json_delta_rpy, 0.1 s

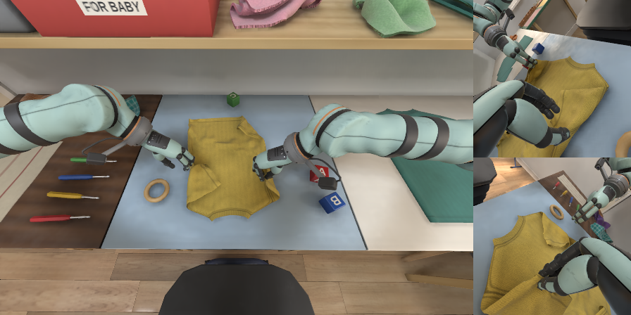R 413 -70 71, -1 0 -100, 13 99 0, 0, tips 13 31 106, 20 41 105, 5 41 107. L 437 155 83, 1 0 -100, 8 100 0, 24, tips 13 -21 105, 18 -57 105, 4 -58 105. Base. Head 0 40. Camera 229 0 449, 54 0 -84, 0 -100 0

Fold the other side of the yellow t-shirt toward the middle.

{"right": {"position": {"x": 0.1, "y": -1.9, "z": 2.7}}, "left": {"position": {"x": 0.0, "y": -2.7, "z": 0.5}, "rotation": {"roll": 0.0, "pitch": 0.1, "yaw": 0.5}, "grip": 0.29}}
